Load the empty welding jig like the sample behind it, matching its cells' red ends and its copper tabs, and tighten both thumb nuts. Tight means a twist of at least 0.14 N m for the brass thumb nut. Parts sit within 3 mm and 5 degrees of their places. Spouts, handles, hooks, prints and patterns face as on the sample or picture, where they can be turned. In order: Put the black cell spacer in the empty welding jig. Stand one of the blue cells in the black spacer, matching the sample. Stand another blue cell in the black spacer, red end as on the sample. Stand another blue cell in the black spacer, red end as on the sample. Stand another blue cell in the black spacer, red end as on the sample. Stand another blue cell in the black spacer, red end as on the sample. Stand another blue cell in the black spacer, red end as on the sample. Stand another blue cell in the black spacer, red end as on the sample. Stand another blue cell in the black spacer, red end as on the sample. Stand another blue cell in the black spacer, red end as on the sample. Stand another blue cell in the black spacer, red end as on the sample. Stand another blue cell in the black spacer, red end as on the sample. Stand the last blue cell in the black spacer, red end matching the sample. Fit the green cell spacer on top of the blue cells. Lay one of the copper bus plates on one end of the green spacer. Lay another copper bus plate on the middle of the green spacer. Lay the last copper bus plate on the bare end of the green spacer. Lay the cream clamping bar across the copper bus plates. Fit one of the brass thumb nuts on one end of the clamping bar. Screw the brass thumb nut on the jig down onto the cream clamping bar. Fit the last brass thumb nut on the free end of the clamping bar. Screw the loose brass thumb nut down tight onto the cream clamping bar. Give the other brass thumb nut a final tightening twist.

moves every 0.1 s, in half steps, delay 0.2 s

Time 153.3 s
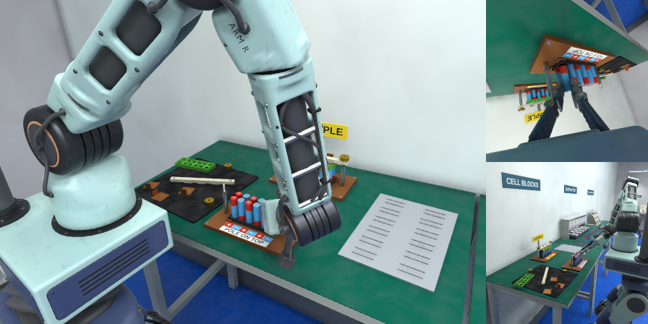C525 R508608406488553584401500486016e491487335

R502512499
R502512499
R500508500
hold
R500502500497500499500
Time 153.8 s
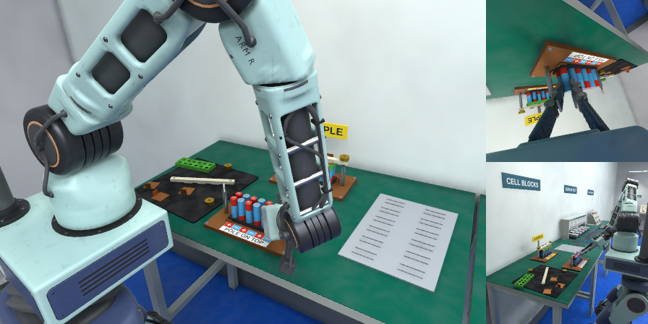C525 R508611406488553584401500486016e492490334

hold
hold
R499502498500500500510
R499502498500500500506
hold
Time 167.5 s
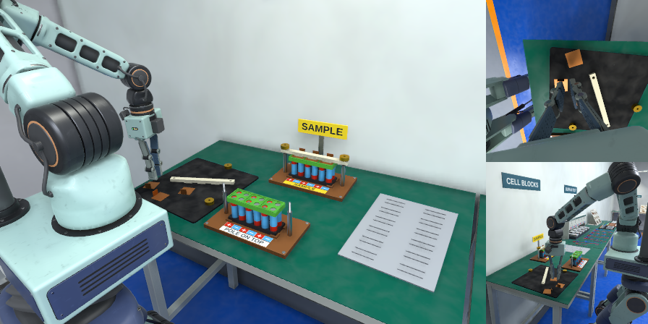C525 R422611470501600499530500595016e368493419

R491520508501498502500
R499512503
hold
hold
hold
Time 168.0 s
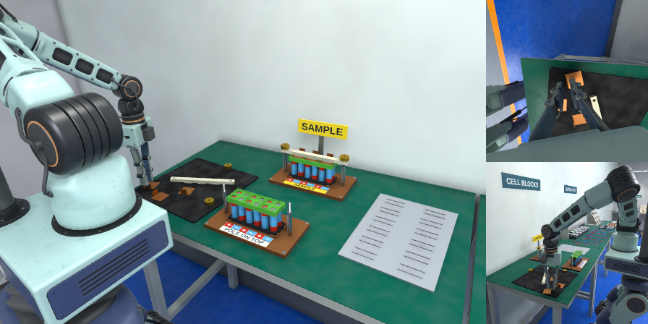C525 R415618476500600499527501596016e366499421

hold
R500506500
R500514500
R500516500502500499500
R500514500
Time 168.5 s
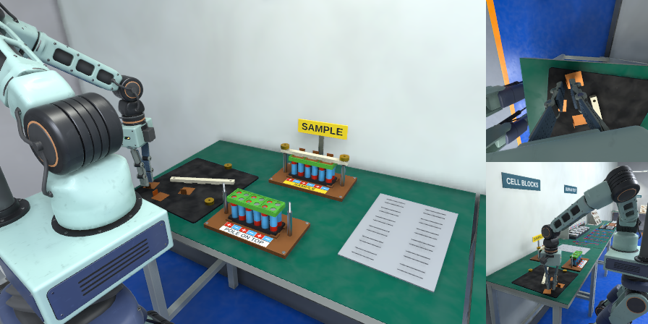C525 R415619476500600500527500596016e366499422

R500510500
R501506502
R500502500
hold
R500500500500500500485
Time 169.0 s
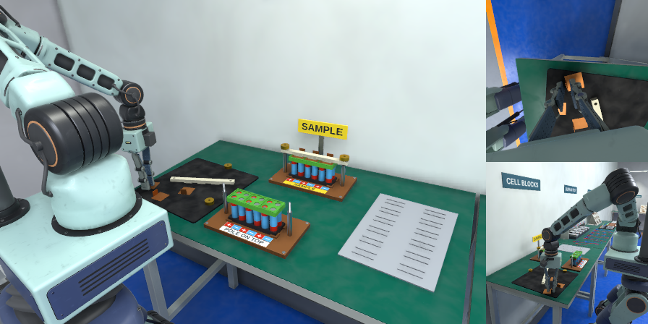C525 R415622476500600500527500596016e366501423

hold
hold
hold
hold
hold
hold
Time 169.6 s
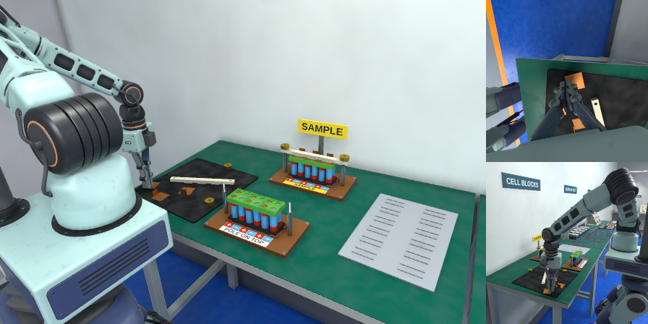C525 R415622476500600500527500596000e366501423

hold
R502488499500498500500
R505476497500492500500
R515466490500478500500
R528460481498462501500
R552450470498444501500
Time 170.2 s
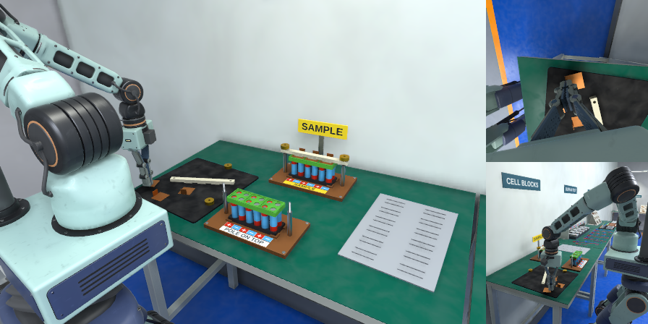C525 R415619475500600500525500597000e366499422

R570448460500430500500
R580448454500422500500
R584452449499422498500
R585456450498424497500
R588458451498422497500
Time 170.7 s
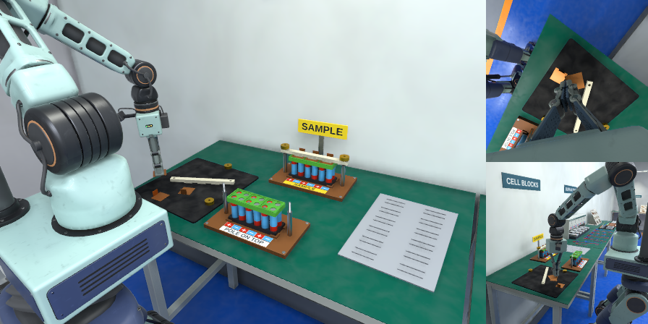C525 R432605465499600501463499593000e382480418

R586462452497422499500
R586464452497420499500
R588466451499420498500
R588470451499420498500
R584476453499420498500
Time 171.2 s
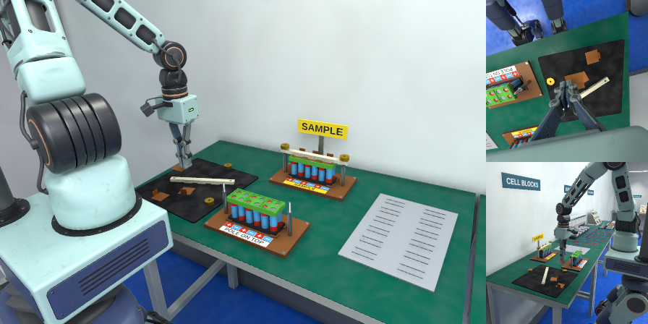C525 R453595453499600500414499550000e399468415

R583482454499418498500
R581490453499414498500
R576498456499414498500
R570514458499412498500
R561530462499416498500
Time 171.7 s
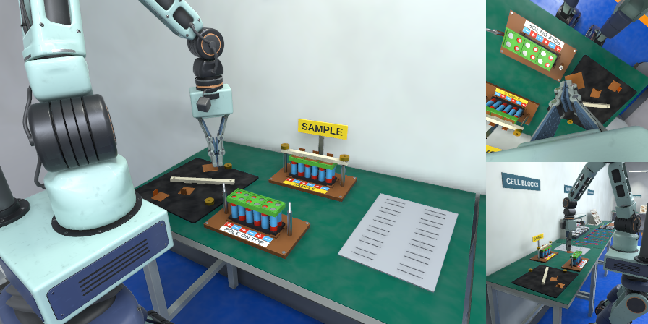C525 R477589440499600500403499475000e421459408

R542544472500434500500e543516529
R522550483502452499500e528524542
R507540493501474497500e511520538
R503524498499490498500e503514527
R500510500e501508512
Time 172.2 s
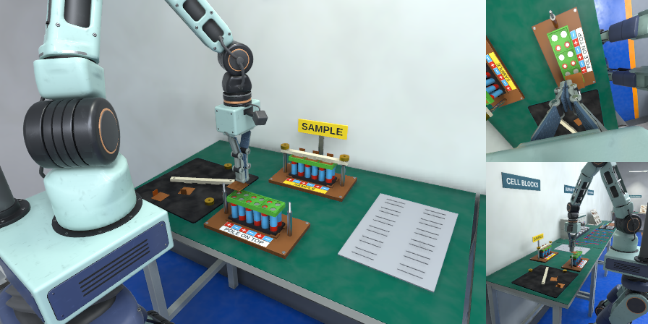C525 R490598431499600500440500420000e435462414

Re499502503
hold
hold
hold
R500502500
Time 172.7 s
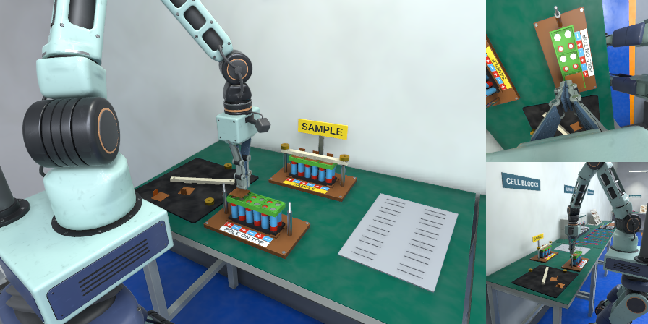C525 R491601431500600500443500418000e435464417

R501504502503500501500e500504507
R501506502e499508513
R500508500e497508514
R500508500e497510514
R500508500e497510514
R500506500e498508511
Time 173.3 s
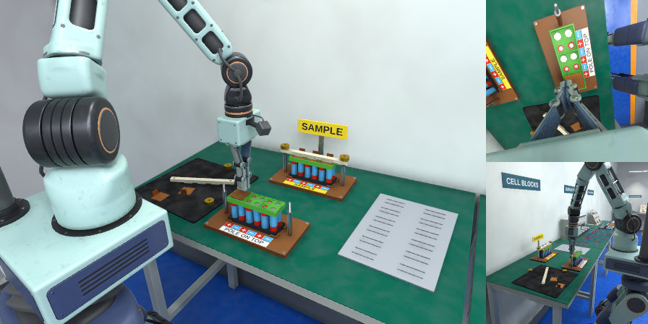C525 R491603431499600501443500418000e435465419

hold
hold
R500502500500502500510
R500502500500502500503
R500500500
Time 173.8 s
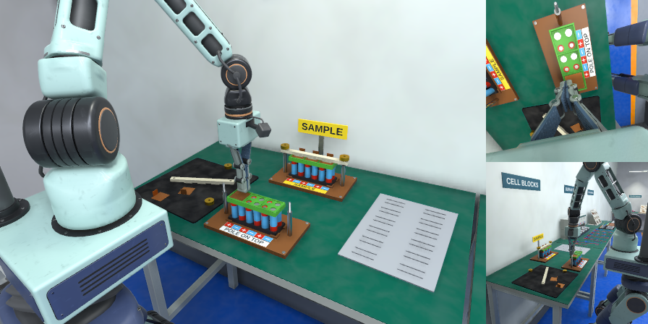C525 R491603431500600501443500418004e434467422

R500490500
R498476501500502500500
R491460504500510500500
R478448510500520500507
R449448525500538500500
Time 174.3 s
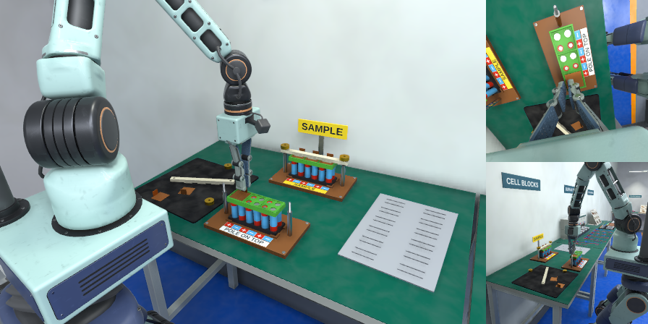C525 R490600431500600501441500419008e433466420

R423458540500554500500
R407478548498560501500
R400500548498560501500
R398518549500560500500
R401526550501558502500
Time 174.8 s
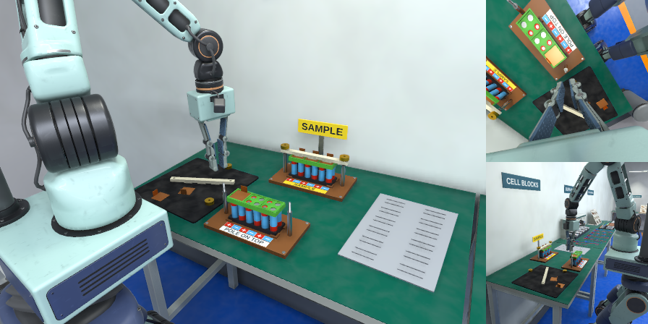C525 R472590440500600501413501451015e414462412

R401534550499556503500
R404542547499554503500
R404548547501556502500
R406550546501556502500
R411554543501554502500
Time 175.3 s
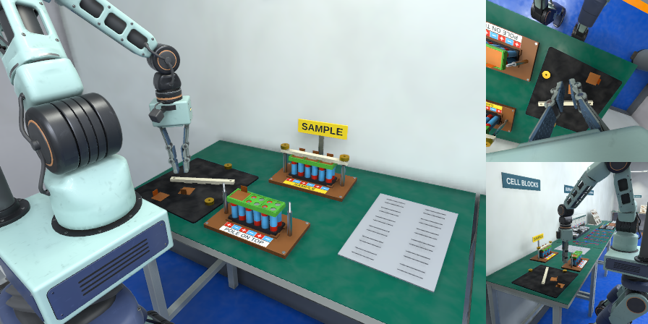C525 R446599453501600499400501503015e390472415

R417560541501554502500
R439556531501546502500
R460548520501536502500
R479536512501522502500
R493522504
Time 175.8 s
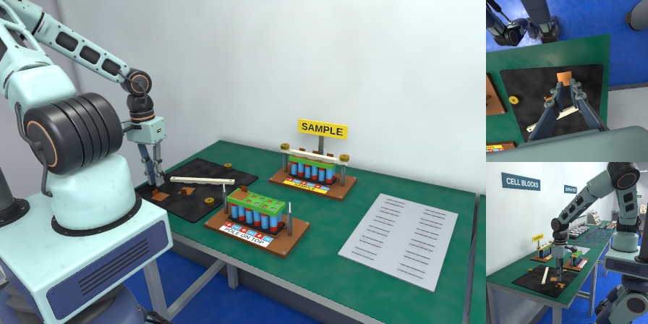C525 R425614463501600499413501549015e373488419

R498510501503502501500
hold
R500500500
hold
hold
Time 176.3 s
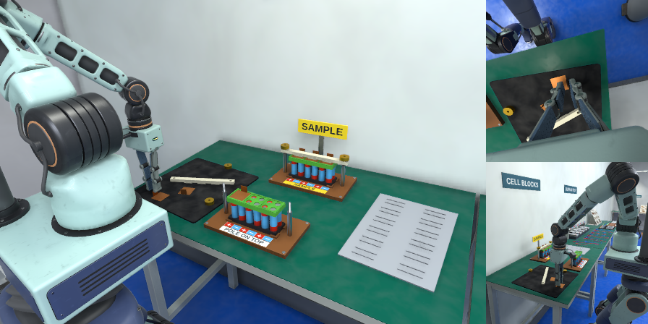C525 R423618464500600500416500555015e371492420

hold
R502508499
R503514501
R501516502
R500514500
R500510500
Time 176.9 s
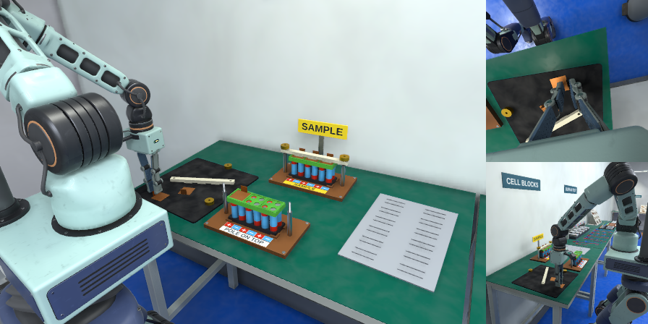C525 R423620464500600500416500555015e371493422

R500506500
hold
R500500500
R500500500498500501485
hold
hold
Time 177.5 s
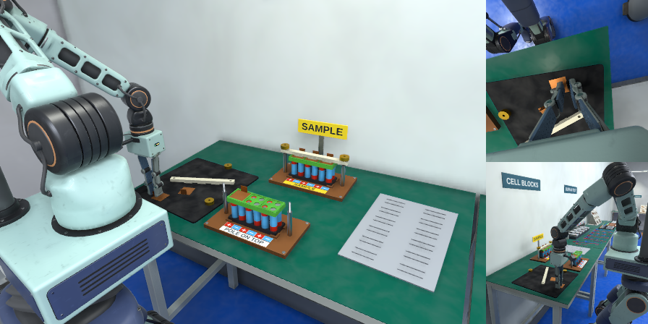C525 R423622464500600500416500555015e371494423

hold
hold
hold
hold
hold
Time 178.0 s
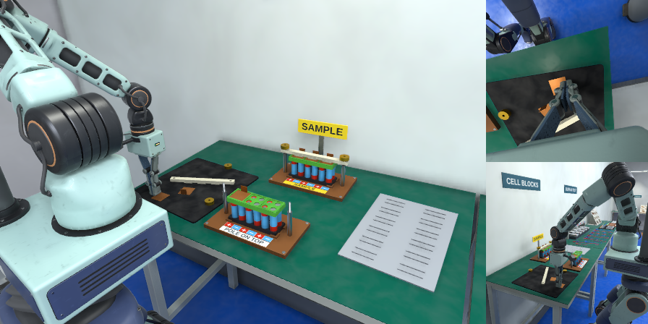C525 R423622464500600499416500554000e371495423

R500490500
R503478498500504500500
R514464493500514500500
R530454487500526500500
R554444476500538500500
R573440465498548501500
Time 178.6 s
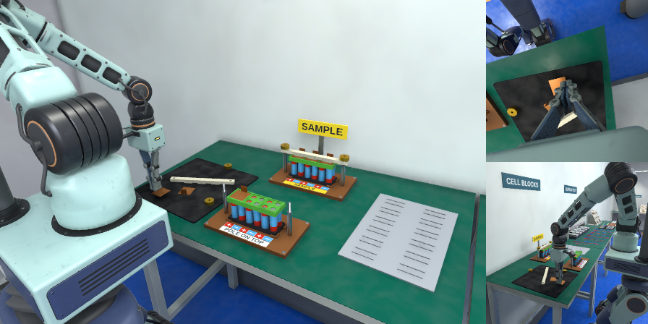C525 R425616464500600500420500561000e371492421

R586442459498552501500
R588448458498550501500e529486514
R591452453499550498500
R593456452499550498500
R593462452497548499500
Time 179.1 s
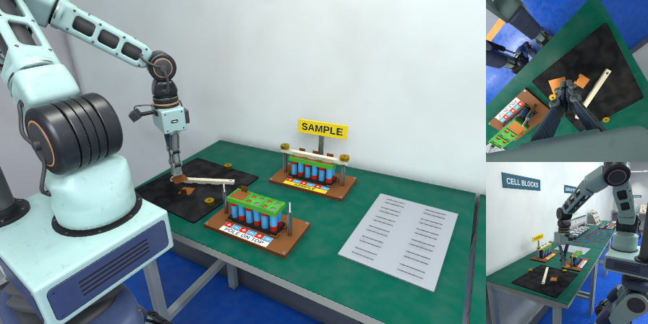C525 R447600453498600500455499589000e379485421

R595466451497548499500
R596470450499550498500e561504544
R597476447500552500500e567508546
R599486446499552498500e578512549
R597496447499552498500e584516547
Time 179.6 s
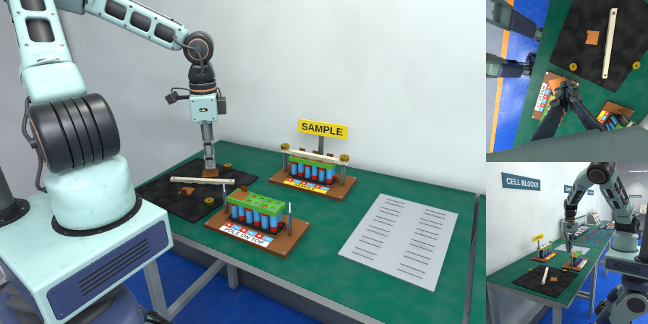C525 R473590440498600500502500600000e393483430

R591514449499554498500e592524547
R583532452499554498500e595532545
R561546466499542498500e577534535
R534550479501526497500e550530524
R512538492501512497500
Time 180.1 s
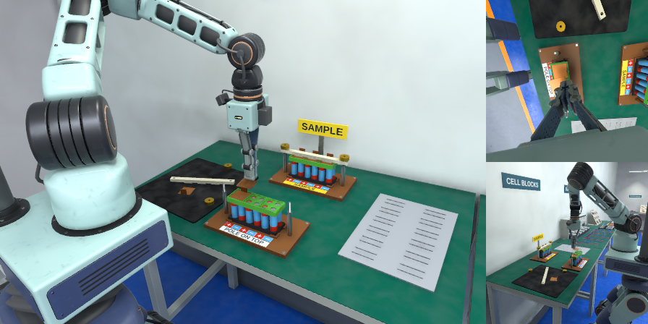C525 R497594426497600501550501587000e418488443

R502524499
R500510500500502500500
R500502500
hold
hold
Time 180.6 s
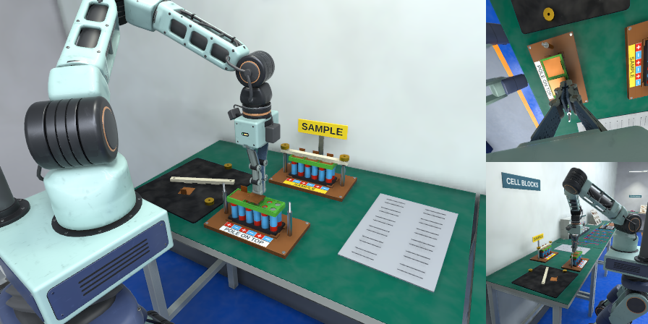C525 R500602424498600501558500582000e426493447

hold
R500502500
R500506500
R500510500
R500510500
R500508500
hold
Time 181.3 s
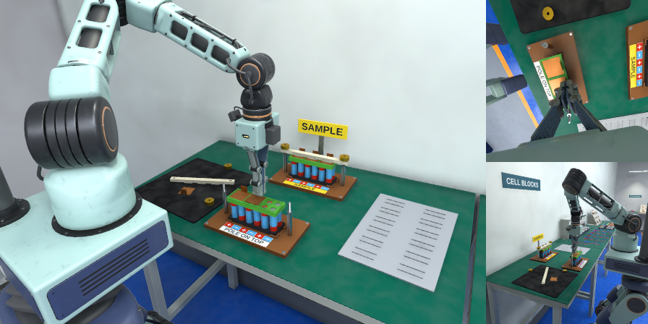C525 R500603424498600501558500582000e427493448

hold
R500502500500498500510
R500502500500498500503
R500498500500500500500
R500486500
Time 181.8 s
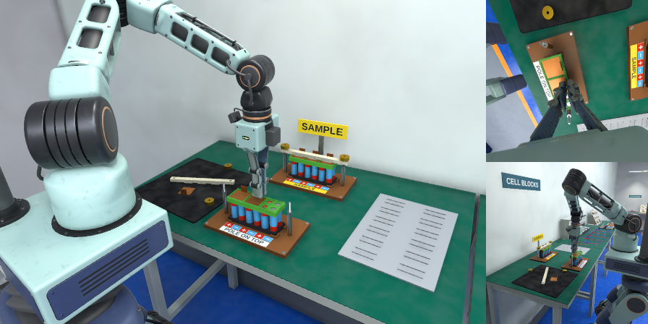C525 R500604425498600501557500582008e427494448

R495470503
R482458512500496500500
R462456526500492500500
R435464546500490500500
R414478562500486500500e391498474
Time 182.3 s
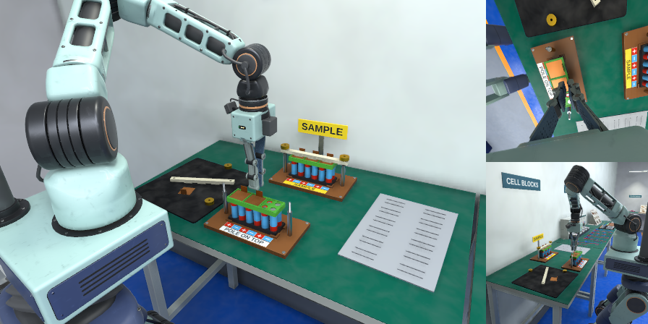C525 R498597426499600501555500583008e423491446

R406496568500486500500
R405512566500486500500
R405522566498486501500
R408530567498486501507e421524476
R408538567500486500500e428528476
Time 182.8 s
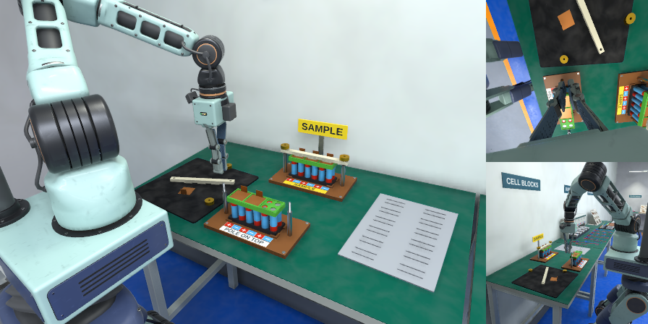C525 R474594443499600500544500590008e395490438

R413548561500488500500e441530480
R418558557501488502500e453534488
R429566552503488501500
R455562533503490501500
R475552517501494502500
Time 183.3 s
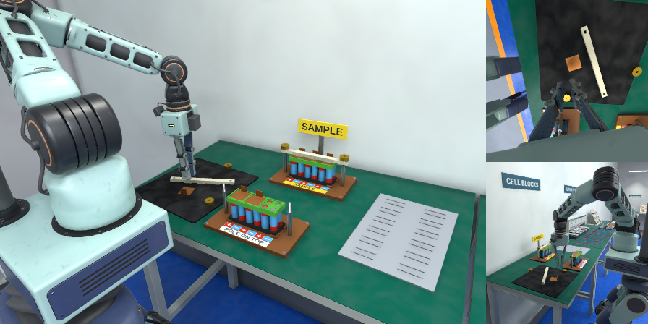C525 R450608460500600499533501594015e377499432

R491534508
R499518503
hold
hold
R500500500
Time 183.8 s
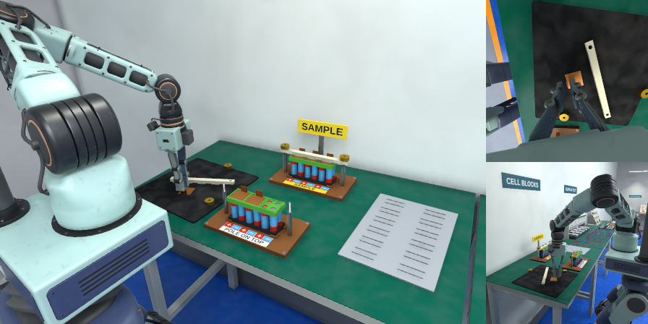C525 R445618463500600499530501596015e374505434

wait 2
R500506500
R500514500
R500516500
R500516500
R500510500
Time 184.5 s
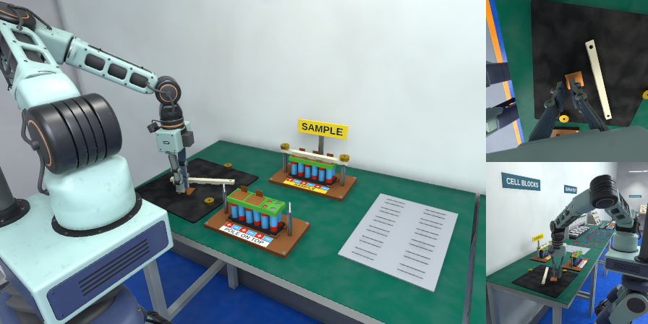C525 R445619463500600500530500596015e374506434

R500506500
hold
hold
R500500500502500499485
hold
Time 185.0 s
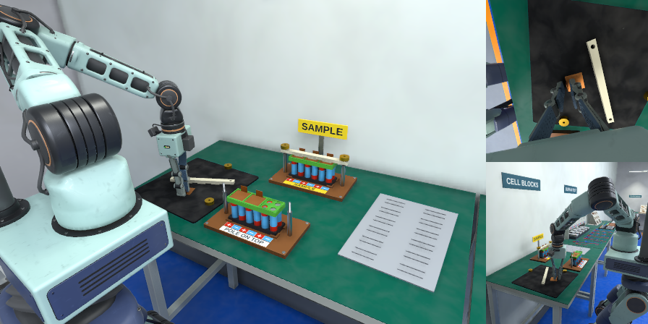C525 R445622463500600500530500596015e374507435

hold
hold
hold
hold
hold
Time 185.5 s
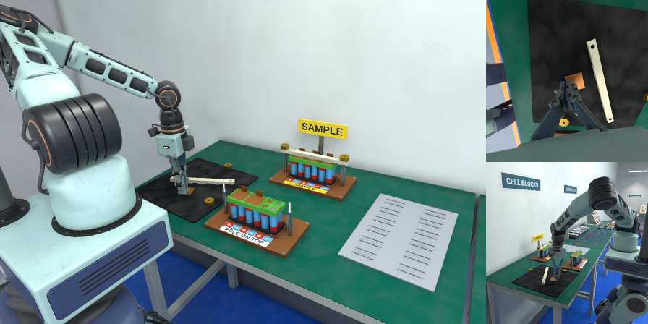C525 R445622463500600500530500596000e374507435

hold
R500488500500498500500
R503476498500494500500
R512462492500482500500
R520450484500466500500
R540440471500446500500
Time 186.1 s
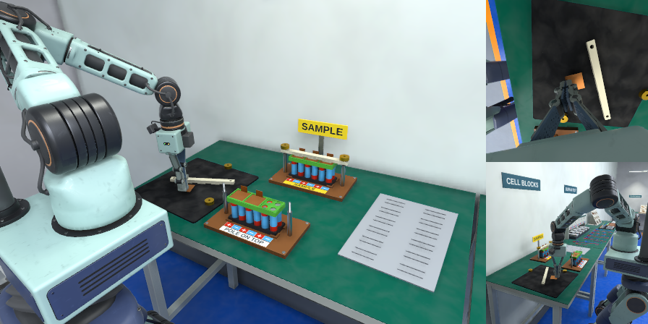C525 R445618463500600501526499597000e374505434

R557438459498430501500
R567442453497424499500e552446499
R572448449499422498500e558446497
R574454448499420498500e566444494
R578458448499420498500e574444492
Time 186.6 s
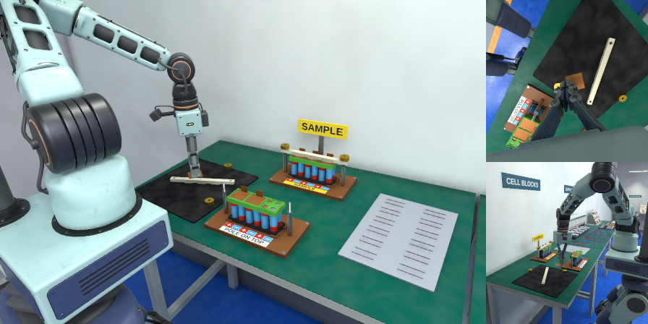C525 R459602453500600501468499595000e384491432

R579462449499420498500e579448488
R576466449499420498500e580450483
R576470449499416498500e581452477
R576476452499416498500
R573482451499418498500
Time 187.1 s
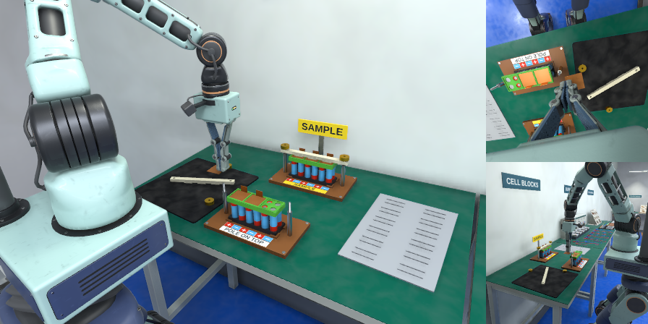C525 R480592439499600501411499546000e405475428

R571488452499416498500
R567496453499414498500
R565506454501412497500
R558522457502412499500
R549536462500418500500
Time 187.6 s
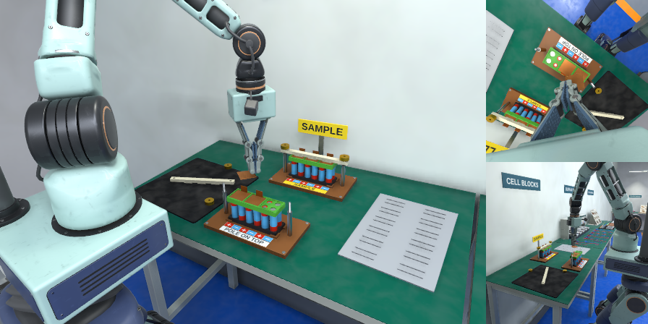C525 R500588426499600501406499467000e428466420

R533546473499434498500e555516511
R518550483501454497500e535526527
R506538494502476499500
R501524497500490500500
hold
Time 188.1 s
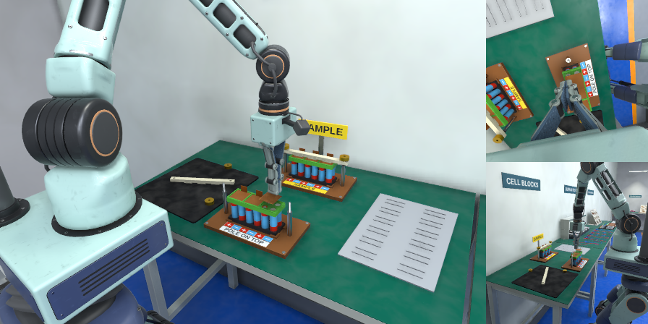C525 R509599418499600501441500419000e446468421

R500502500
hold
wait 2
R500502500
R501506502
R499510503
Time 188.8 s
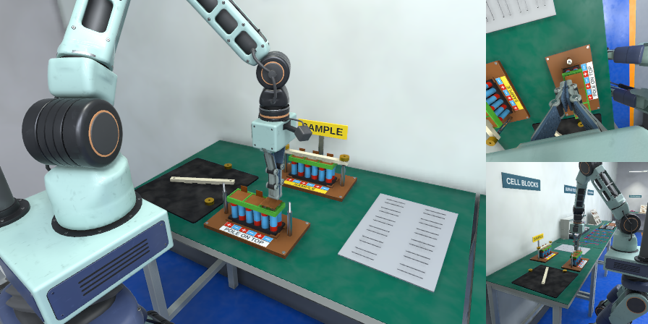C525 R509601418499600501443500418000e448469422

R500510500
R499510498
hold
hold
R498504501500500500500
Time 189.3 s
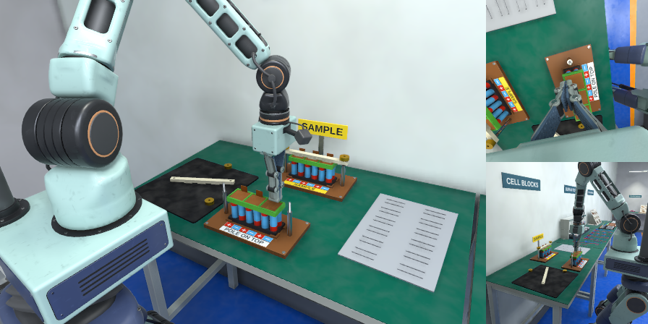C525 R510603418499600501443500418000e449471423

R500500500
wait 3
R500500500500500500510
R500502500500500500503
R498500501
R498490501
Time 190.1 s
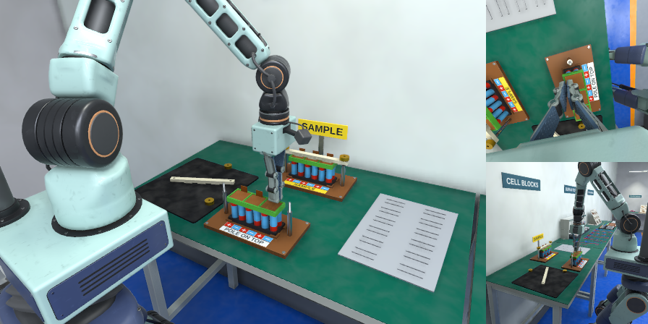C525 R510603418499600500443500418009e449470423

R497478502
R487466513500496500500
R472460526500492500500
R447466550500490500500
R426478569500488500500
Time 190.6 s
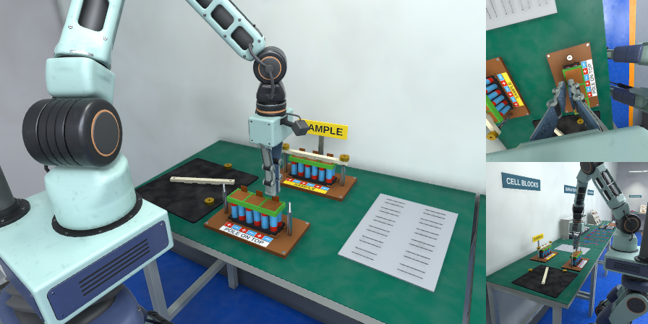C525 R508598420499600501445500417008e445468421

R417492577500486500500
R414502580500486500500
R415510578500488500500
R415516578501488502500
R417520577501488502500
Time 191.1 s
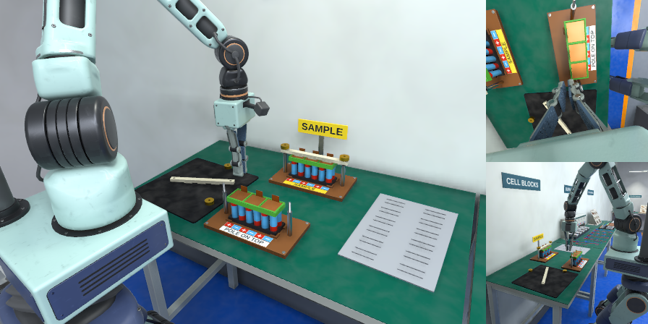C525 R486594440500600500455500411008e428464418

R415522578501488502521
R417524577500488500500
R419528576500488500500
R420532575501488502500
R420536575501488502500e449540532
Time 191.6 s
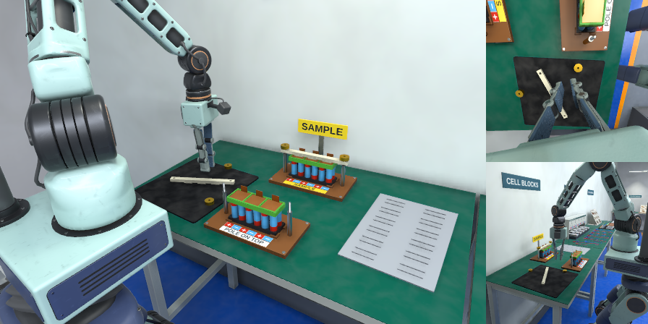C525 R463601461500600499466499406026e414469423

R419540573503488501500e431556537
R423544568503488501500e437558535
R441546556503490501500e455552530
R461542538501492502500e465550526
R482530519e480534516
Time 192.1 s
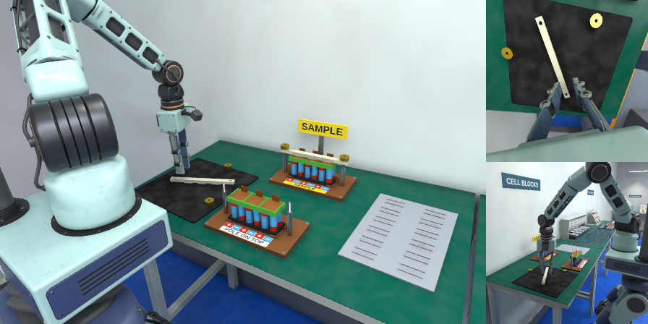C525 R442611480500600500476500403029e398482432

R494520506503498501500
hold
R502502499
hold
hold
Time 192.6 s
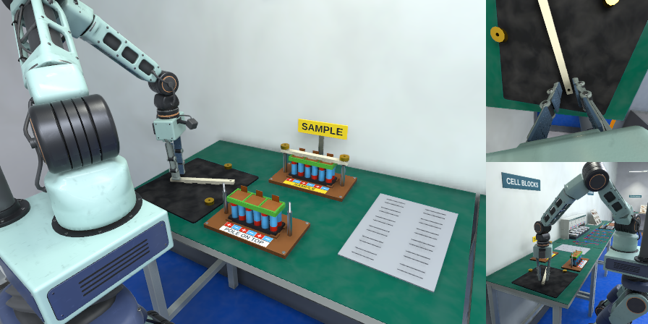C525 R438618484500600500479500402029e392490436

hold
R500508500
R500516500e489518509
R500518500e483524511
R500514500e487522509
R501508502
R500506500
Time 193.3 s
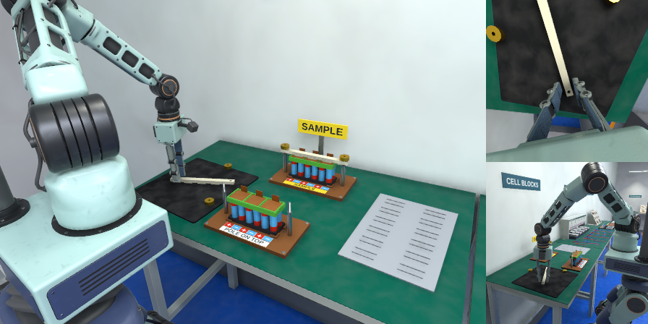C525 R438621484500600500479500402029e391492437

hold
hold
R500500500498500501471
hold
hold
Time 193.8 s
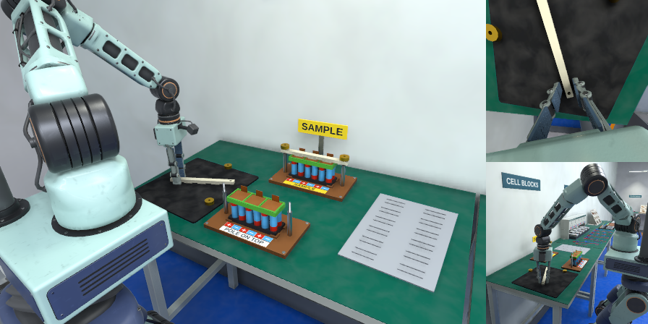C525 R438622484500600500479500402029e390494438

hold
hold
hold
hold
hold
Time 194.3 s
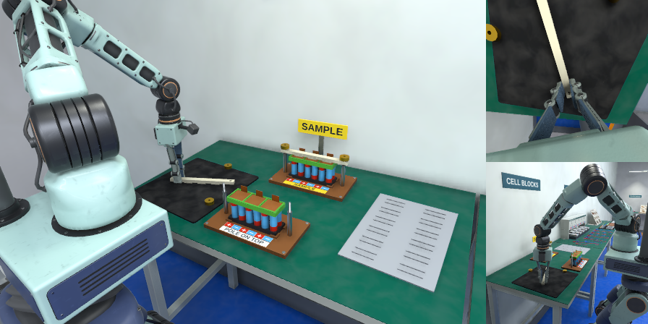C525 R438622484499600500479500402015e390494438

R502490499
R503478498
R509462489500504500500
R519452478500508500500
R538442456500512500500
